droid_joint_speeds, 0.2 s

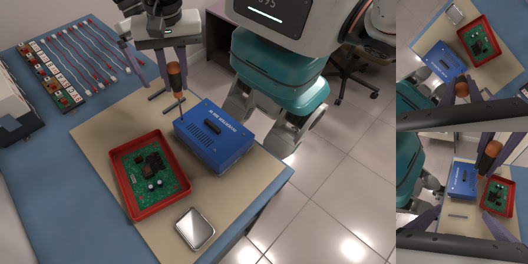R joints 76 70 -63 126 111 -79 -34, 351 -170 172, 0 50 -87, 100 0 0, 127. L joints 135 -1 -116 86 139 -74 124, 394 -51 231, 1 0 -100, 82 -57 0, 29. Torso joints 318. Base. Camera 615 302 614, -35 -45 -82, -74 67 -5

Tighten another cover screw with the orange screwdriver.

[0.00, 0.00, 0.00, 0.00, 0.00, 0.00, 0.00, 0.01, -0.03, -0.03, -0.07, 0.06, -0.01, 0.11, 0.25, 1.00, 0.000, 0.000, 0.000, 0.00]
